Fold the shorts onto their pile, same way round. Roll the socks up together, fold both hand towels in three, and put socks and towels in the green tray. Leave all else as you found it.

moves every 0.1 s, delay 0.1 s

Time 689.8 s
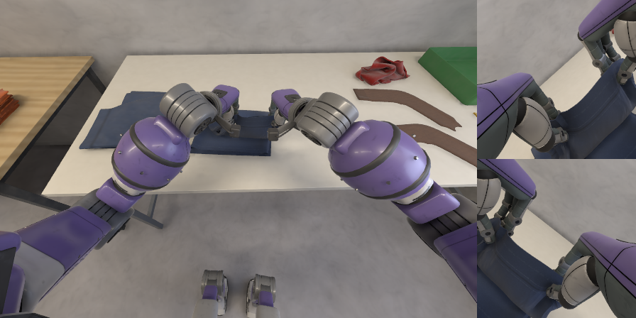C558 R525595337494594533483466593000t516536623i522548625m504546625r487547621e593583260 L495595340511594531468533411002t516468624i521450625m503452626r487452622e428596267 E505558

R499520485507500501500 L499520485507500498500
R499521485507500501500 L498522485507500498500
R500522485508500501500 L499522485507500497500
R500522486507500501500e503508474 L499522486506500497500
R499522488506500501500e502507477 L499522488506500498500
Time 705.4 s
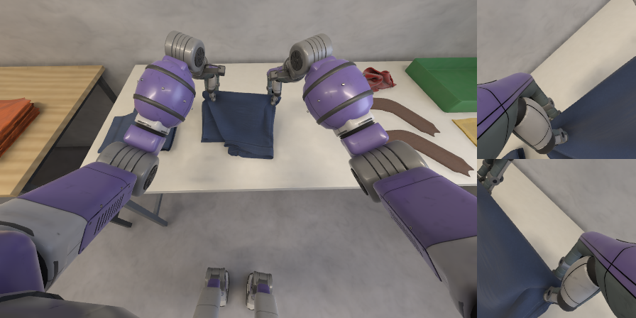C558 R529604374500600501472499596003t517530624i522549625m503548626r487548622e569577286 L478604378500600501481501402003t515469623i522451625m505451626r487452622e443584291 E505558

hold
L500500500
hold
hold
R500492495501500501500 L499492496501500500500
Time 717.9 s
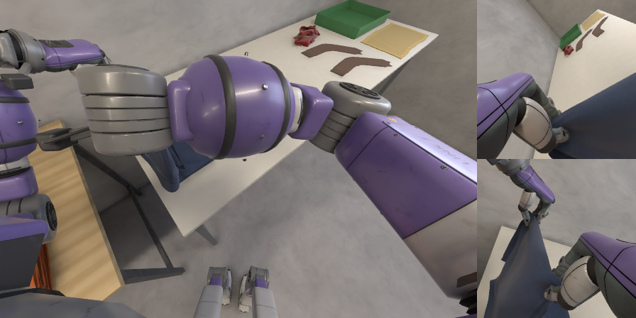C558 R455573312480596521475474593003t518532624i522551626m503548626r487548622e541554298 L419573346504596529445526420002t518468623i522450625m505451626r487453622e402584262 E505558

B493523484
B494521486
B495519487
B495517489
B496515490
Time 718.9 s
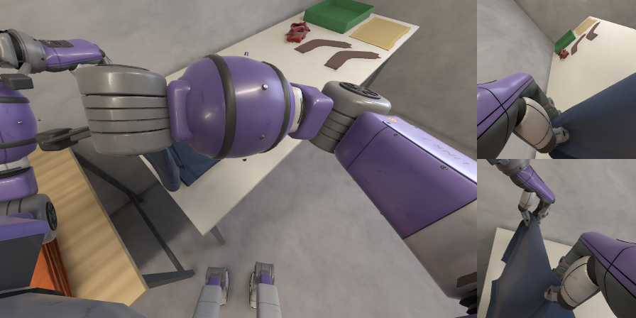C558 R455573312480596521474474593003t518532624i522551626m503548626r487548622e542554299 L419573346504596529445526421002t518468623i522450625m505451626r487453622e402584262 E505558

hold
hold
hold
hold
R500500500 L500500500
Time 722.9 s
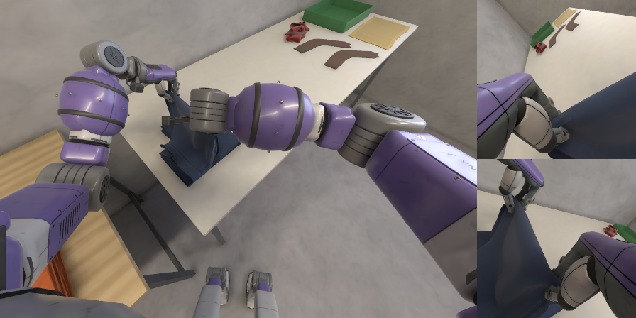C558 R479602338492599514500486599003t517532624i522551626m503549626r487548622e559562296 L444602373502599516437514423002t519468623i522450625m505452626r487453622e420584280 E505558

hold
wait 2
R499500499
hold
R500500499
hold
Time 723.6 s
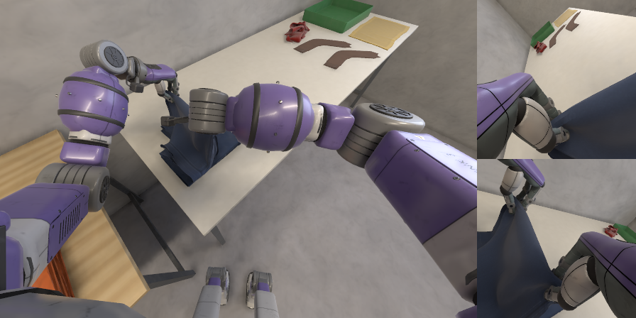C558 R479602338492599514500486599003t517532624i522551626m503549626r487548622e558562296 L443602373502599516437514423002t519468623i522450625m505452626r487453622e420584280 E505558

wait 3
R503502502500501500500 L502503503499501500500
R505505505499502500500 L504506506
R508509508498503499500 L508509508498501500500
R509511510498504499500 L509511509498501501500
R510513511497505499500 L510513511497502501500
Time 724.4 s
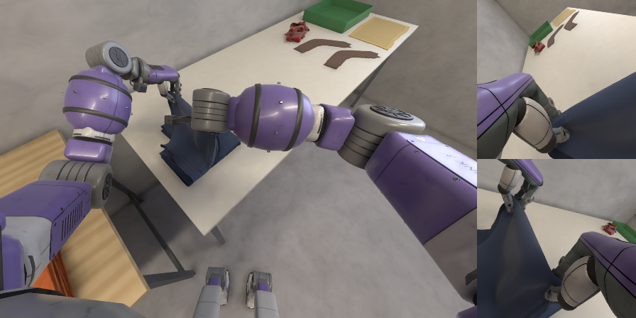C558 R481604340493599513503488599003t517532624i522551626m503549626r487548622e559563295 L445604375502599515437513424002t519468623i522450625m505452626r487453622e421584282 E505558

R511515511497505499500 L511515512497502501500
R511516511497505499500 L511515512497501500500
R511515511498505499500 L511515511497501501500
R511515511498505498500e498501500 L511516511497502501500
R510516511497505498500e498501500 L510516511498502500500
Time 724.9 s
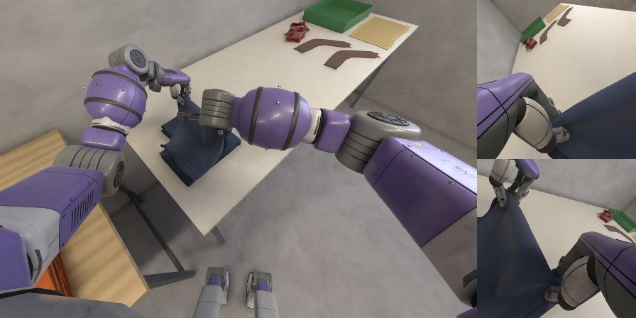C558 R487613346496600508512493599003t517532624i522551626m503549626r487548622e558565294 L451613381501600508434507425002t519468624i522450625m505452626r487453622e429579290 E505558

R510516511497505499500e497502499 L510516511498502500500
R510517510497505499500 L510516511497502501500
R510517510498505499500 L510516511497502501500
R509517509498504499500 L509518510498502501500
R509516509498504499500 L508516510498502500500
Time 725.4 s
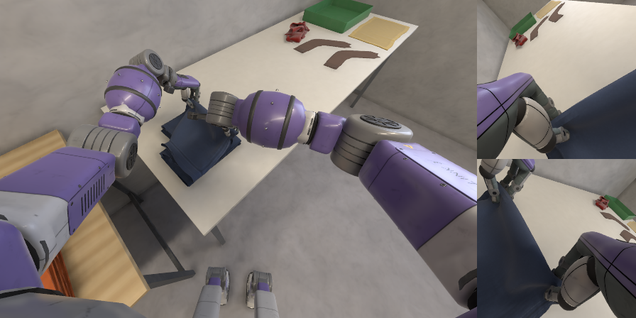C558 R493622352499600503521497598003t517532624i522551626m503549626r487548622e556567293 L456622387500600503431502428002t519468624i522450625m505452625r487453622e437572298 E505558

R508515508498504500500 L507514509498502500500
R506513506498503500500 L506511507
R505509504499503499500 L504508503499501501500e515466516
R502504502 L502504500e510476510
Le504490504
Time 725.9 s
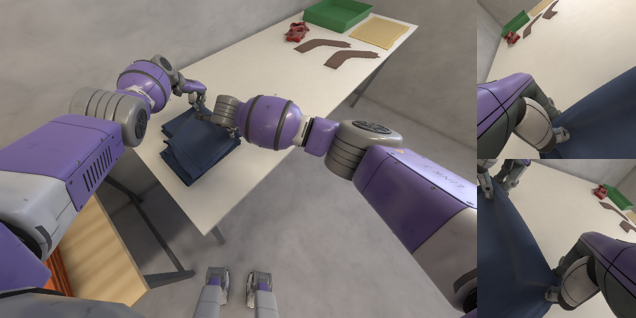C558 R496628355500600500526500597003t517532624i522550626m503549626r487548622e554569293 L460628390500600501429500429002t519468624i522450625m505452625r487453622e444559305 E505558

R500500500
hold
hold
hold
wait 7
R499502499500501500500 L498501500501500501500e494521492
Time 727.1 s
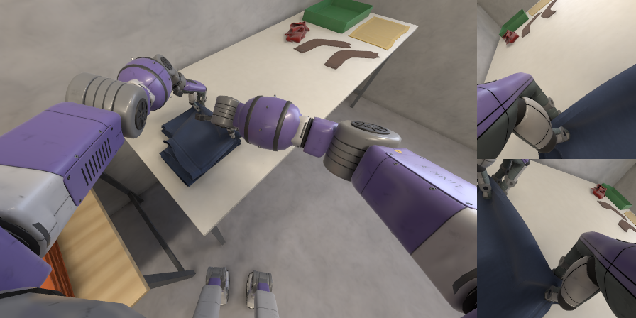C558 R496629355500600500527500596003t516532624i522550626m503549626r487548622e554569293 L460628390500600500429500430002t519468624i522450625m505452625r487453622e445556306 E505558

R498503498500502500500 L499503498503500502500e488539483
R498505498500502500500 L498505496504500503500
R498504498500502500500 L500503496503500503500
L500502497502500502500
hold
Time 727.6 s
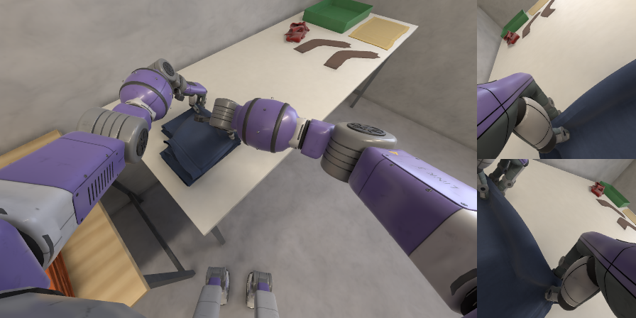C558 R495630354500600500529500596003t516532624i522550626m503549626r487548622e553570292 L459630389496600505429500430002t519468624i522450625m505452625r487453622e441570300 E505558

hold
hold
Rt503536483i497478489m502490494r500502501 Lt501465484i497521489m500509494r500496500
Rt500513495i499501499m500510500r500513502 Lt498488496i499496500m499489500r499485502
Rt499483501i500528502m499531501r498534501 Lt497517501i500471501m499468501r499464501
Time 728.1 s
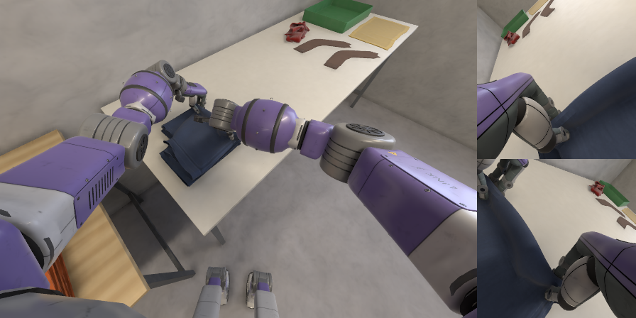C558 R495630354500600500530500596004t517533624i521552626m507552627r487552623e553570292 L459630389495600506429500430003t518467623i521448626m503450625r487449622e441571299 E505558

Rt498472500i500536500m498536500r500537499 Lt497528501i500466500m501464501r500467500
Rt499466500i499531498m498528498r501527497 Lt497535501i499470498m502472499
R499500500t499480499i499519497m500515497r502513497 Lt499519500i500481498m501484499r502489498
Rt500494500i500507499r501504499 Lt500505500i500492499m500493499r501493499
R500500500i500502500m500502500 Li500498500
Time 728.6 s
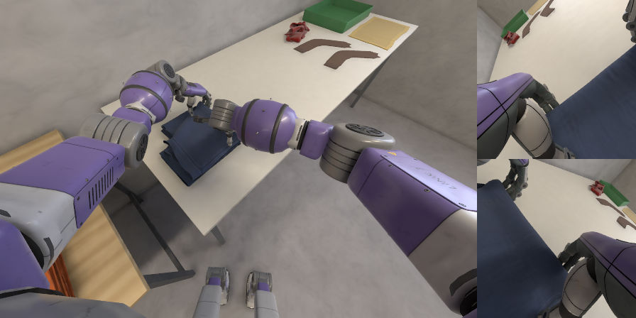C558 R495631354500600500530500596072t515502624i521590625m504589625r487589621e552570292 L459630389495600505429500430072t515498624i521410625m504411626r488413622e441571299 E505558

Rt500502500i500499500 Lt500498500
hold
Rt500503500i500498500m500499500r500496500 Lr500499500
Rt500508500i500495500m500496499r500493500
Rt500507501m500497500
Rt500504500i500497500m500497500r500495500
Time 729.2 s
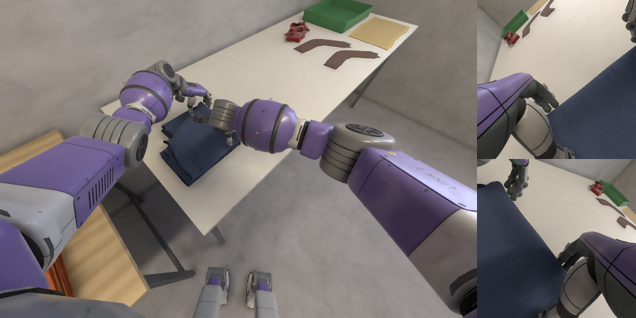C558 R495631354500600500530500596064t515508624i521587625m504587625r487585622e553570292 L459630389495600505429500430070t515496624i521411625m504410625r488410622e441571299 E505558

Rt500502500i500498500m500497500r500496500
hold
Rr500497500
Ri500498500m500498500r500497500
hold
R500496500 L500496500
R500488500500498500500r500499500 L501489501500498500500
R502480501500496500500m500499500 L502481501500496500500
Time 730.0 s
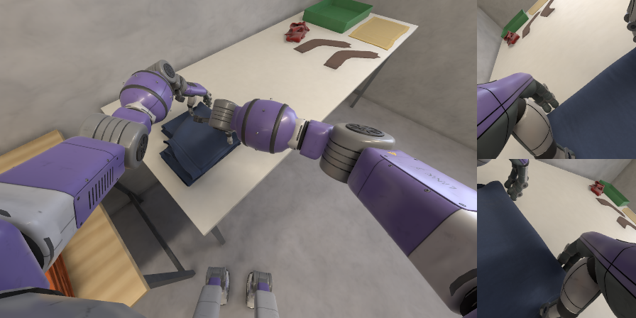C558 R495629354500600500529500596056t515512625i521583625m504582625r487578622e553569293 L459629389495600505429500429070t515496624i521411625m504410625r488410622e440572298 E505558

R503473501500494500500t500494500i500505500m500505500r500510500e513485506 L503474499499494500500
R504472500500492500500t500492500i500506500m500507500r500512500e517484506 L502472496500492500500
R508473498500491500500t500493500e521486504 L501474492500491500500
R512479494499490500500 L499480485499491499500
R517478492499489500500 L498478479499490499500
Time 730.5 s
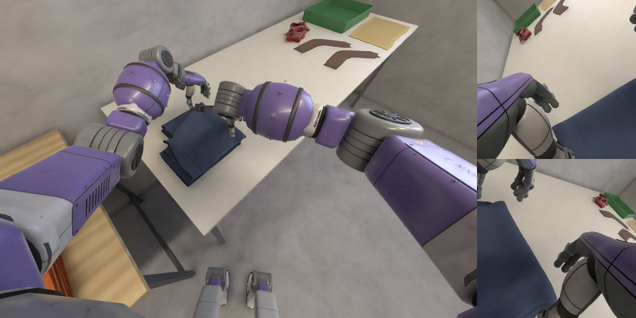C558 R498616354500600500516500599069t515505625i521589625m504589625r487589622e563562294 L460616386494600504439500421070t515496624i521411625m504410625r488410622e436577294 E505558

R521482488499489500500 L495482472499490499500
R525483485500489500500 L494484466499490498500
R529487481500488500500 L492487460498489497500
R533490478500487500500e545490481 L492489454498489497500
R531493479499488500500e541490480 L492493456498490498500
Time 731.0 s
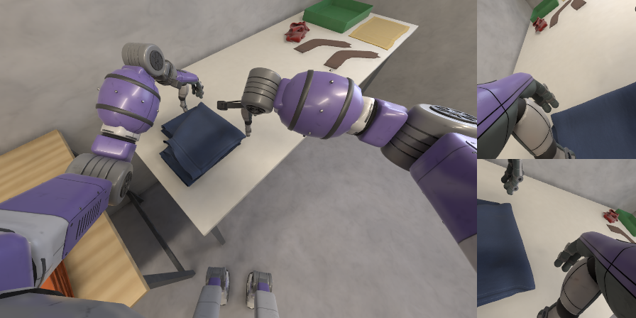C558 R511607346500600501495499600070t515504625i521589625m504589625r487589622e584558288 L457607369497600502456501410070t515496624i521411625m504410625r488410622e427588280 E505558

R525496483499491500500e531492483 L493497464498492498500
R515500490499495500500 L495500478498495498500
L497500491
R501500500
R500500500500500500500
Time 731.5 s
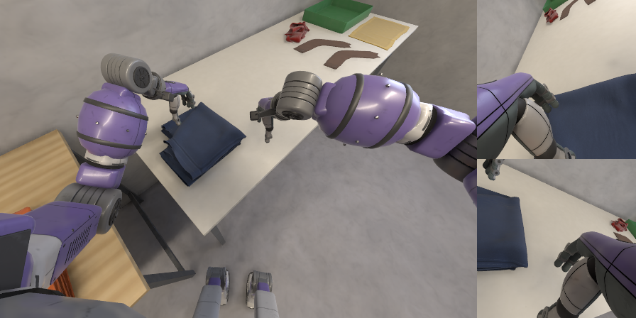C558 R520606340500600500483500599070t515504625i521589625m504589625r487589622e593556283 L455605356500600500466500406070t515496624i521411625m504410625r488410622e424593272 E505558

hold
hold
B501499500
B502497501
B503496502
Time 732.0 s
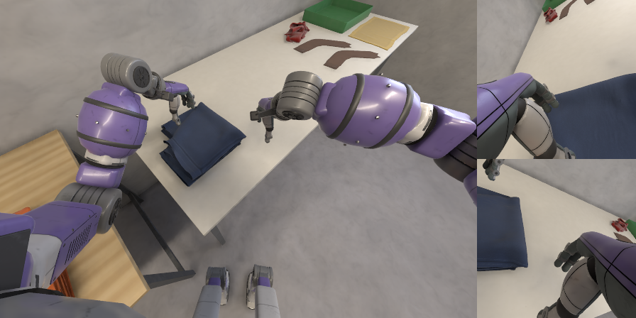C558 R520606340500600500483500599070t515504625i521589625m504589625r487589622e593556283 L455605356500600500465500406070t515496624i521411625m504410625r488410622e424593273 E505558

B504494502
B505493502
B506492502
B507490503
B508489504
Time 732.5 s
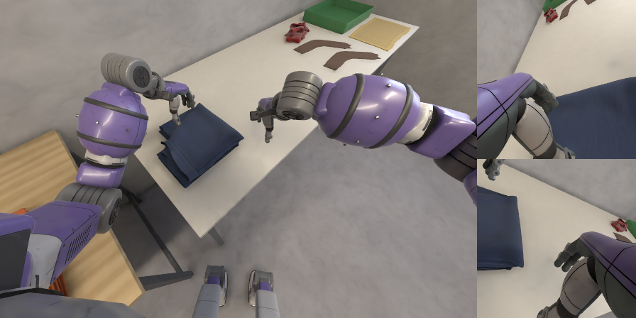C558 R520606340500600500483500599070t515504625i521589625m504589625r487589622e593556283 L455605356500600500465500406070t515496624i521411625m504410625r488410622e424593273 E505558

B509488504
B510486504
B511484505
B511483506
B512483506
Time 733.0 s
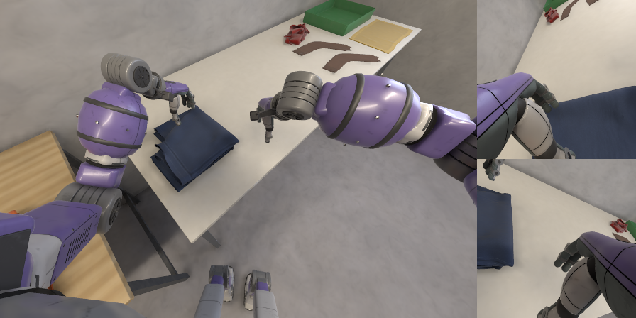C558 R520606340500600500483500599070t515504625i521589625m504589625r487589622e594556284 L455605356500600500465500406070t515496624i521411625m504410625r488410622e425593273 E505558

B513482506
B514480506
B516478507
B517477507
B518476508
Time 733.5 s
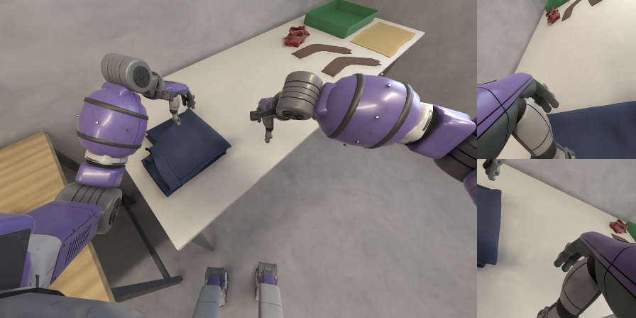C558 R520606340500600500483500599070t515504625i521589625m504589625r487589622e594556285 L455605356500600500465500406070t515496624i521411625m504410625r488410622e425593273 E505558

B517475508
B518474509
B519473509
B521472509
B522470509
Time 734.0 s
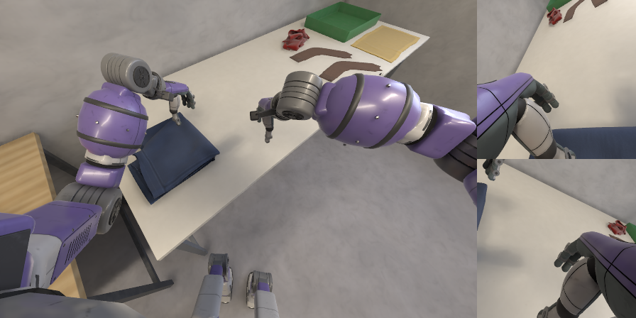C558 R520606340500600500483500599070t515504625i521589625m504589625r487589622e595556285 L455605356500600500465500406070t515496624i521411625m504410625r488410622e425593274 E505558

B522470510
B522469510
B523468511
B524467511
B525465511
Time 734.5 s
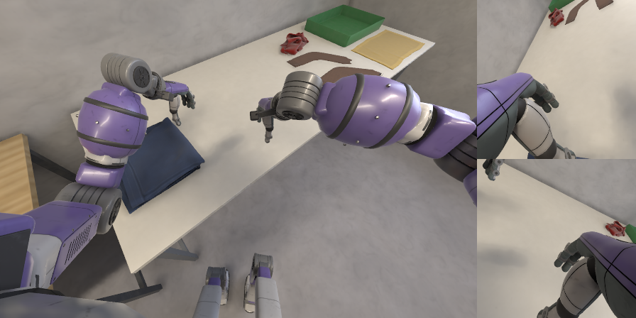C558 R520606340500600500483500599070t515504625i521589625m504589625r487589622e595556285 L455605356500600500465500406070t515496624i521411625m504410625r488410622e426593274 E505558

B524465511
R500500500 B525465512
B526464512
B527463512
B527462512
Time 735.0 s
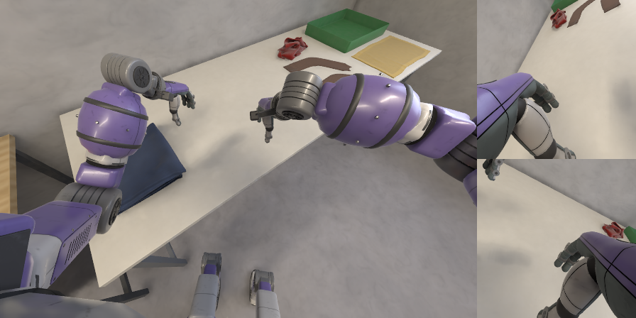C558 R520606340500600500483500599070t515504625i521589625m504589625r487589622e593556284 L455605356500600500465500406070t515496624i521411625m504410625r488410622e424593273 E505558

B528461512
B528461513
B528461513
B529461513
B529460513
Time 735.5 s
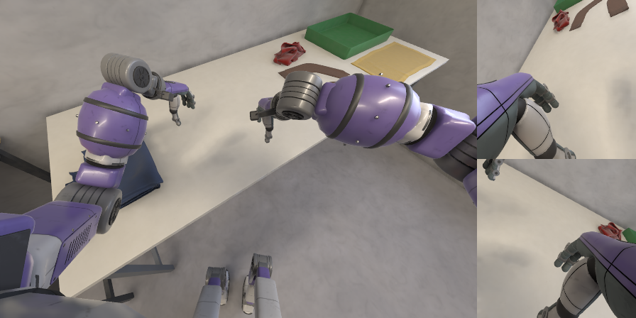C558 R520606340500600500483500599070t515504625i521589625m504589625r487589622e593556283 L455605356500600500465500406070t515496624i521411625m504410625r488410622e424593273 E505558

B529460513
B529459513
B529459513
B530458514
B531458514
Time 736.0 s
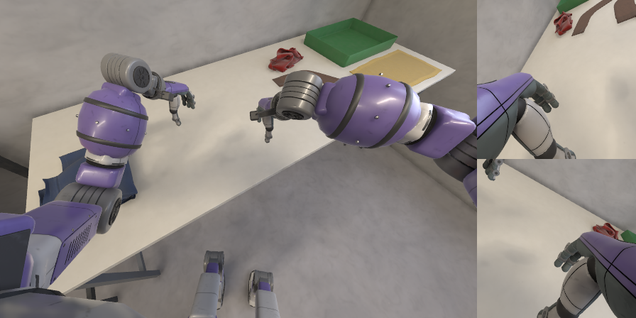C558 R520606340500600500483500599070t515504625i521589625m504589625r487589622e593556283 L455605356500600500465500406070t515496624i521411625m504410625r488410622e424593273 E505558

B530459513
B530458513
B531457514
B531458514
B531458514
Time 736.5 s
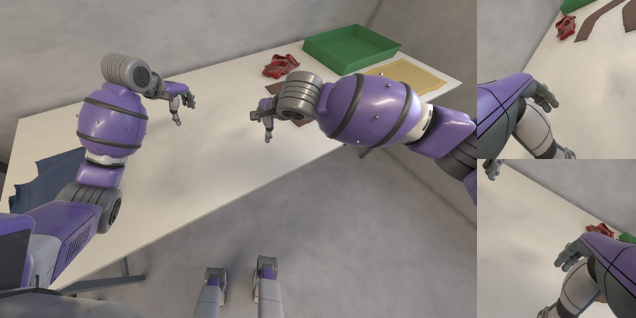C558 R520606340500600500483500599070t515504625i521589625m504589625r487589622e595556286 L455605356500600500465500406070t515496624i521411625m504410625r488410622e426593274 E505558

B530459513
B530458514
B529459514
B530459513
B530459513
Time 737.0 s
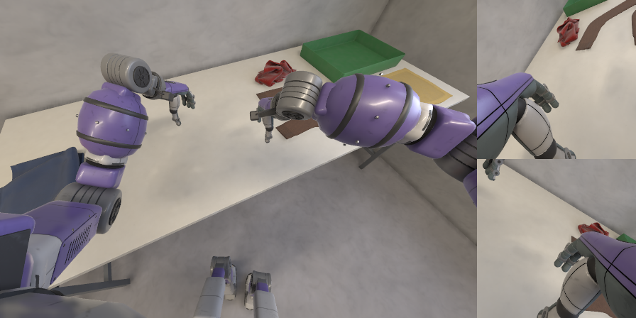C558 R520606340500600500483500599070t515504625i521589625m504589625r487589622e595556285 L455605356500600500465500406070t515496624i521411625m504410625r488410622e426593274 E505558

B529459513
B529459513
B529459513
B528461513
B528462513
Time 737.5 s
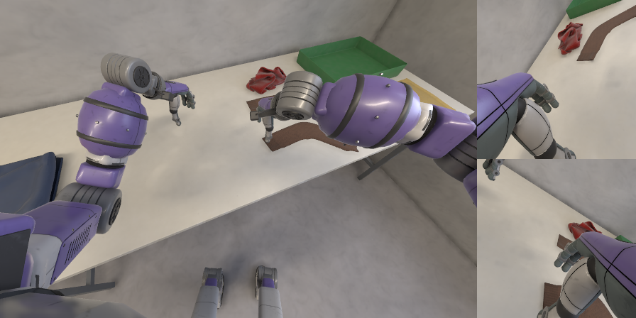C558 R520606340500600500483500599070t515504625i521589625m504589625r487589622e593556283 L455605356500600500465500406070t515496624i521411625m504410625r488410622e423593273 E505558

B528461513
B528461513
B528462512
B526464511
B526464512
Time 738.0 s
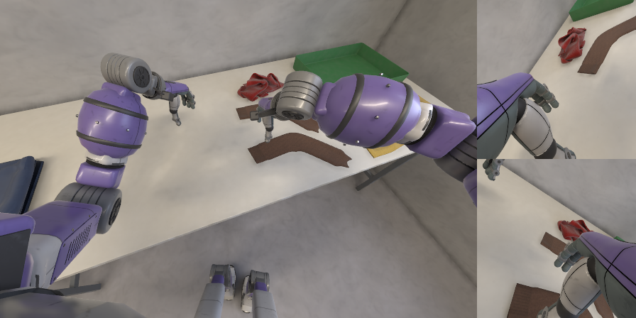C558 R520606340500600500483500599070t515504625i521589625m504589625r487589622e592556283 L454605356500600500465500406070t515496624i521411625m504410625r488410622e423593272 E505558

B525465512
B525465511
B524466511
B524467511
B523469510
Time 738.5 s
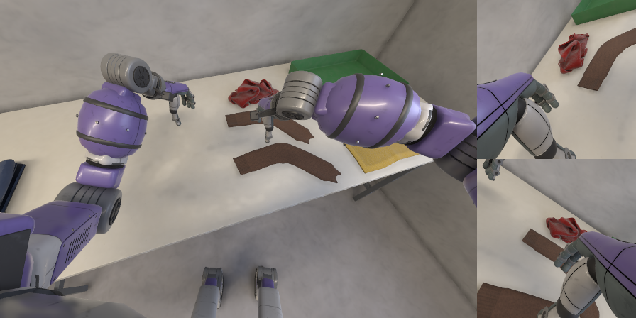C558 R520606340500600500483500599070t515504625i521589625m504589625r487589622e593556283 L455605356500600500465500406070t515496624i521411625m504410625r488410622e423593273 E505558

B522469510
B522470510
B521471509
B520472509
B519473509
